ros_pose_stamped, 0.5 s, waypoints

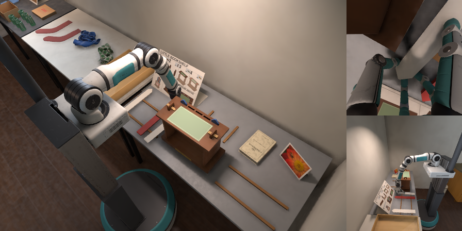R 574 10 20, 0 -5 -100, 39 92 -5, 41, tips 0 -29 146, 109 -35 133, 18 25 147, -15 20 146, -109 -35 132. Base. Camera -127 -747 1365, 39 46 -79, 67 -73 -9
pose: {position: {x: 0.5742, y: 0.0104, z: 0.0200}, orientation: {x: 0.200, y: 0.979, z: -0.026, w: 0.003}}
gripper: {position: 0.0409}
thumb: {thumb_x: 0.0000, thumb_y: -0.0292, thumb_z: 0.1464}
index: {index_x: 0.1091, index_y: -0.0353, index_z: 0.1325}
middle: {middle_x: 0.0179, middle_y: 0.0253, middle_z: 0.1466}
ring: {ring_x: -0.0146, ring_y: 0.0204, ring_z: 0.1457}
little: {little_x: -0.1090, little_y: -0.0353, little_z: 0.1324}
base: {forward: 0.0000, left: 0.0000, turn_left: 0.000}

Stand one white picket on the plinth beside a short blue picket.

pose: {position: {x: 0.5722, y: 0.0174, z: 0.0339}, orientation: {x: 0.200, y: 0.979, z: -0.027, w: 0.003}}
gripper: {position: 0.0259}
thumb: {thumb_x: 0.0000, thumb_y: -0.0174, thumb_z: 0.1414}
index: {index_x: 0.1003, index_y: -0.0323, index_z: 0.1399}
middle: {middle_x: 0.0109, middle_y: 0.0143, middle_z: 0.1416}
ring: {ring_x: -0.0104, ring_y: 0.0145, ring_z: 0.1427}
little: {little_x: -0.0982, little_y: -0.0318, little_z: 0.1404}
base: {forward: -0.0001, left: 0.0000, turn_left: 0.000}
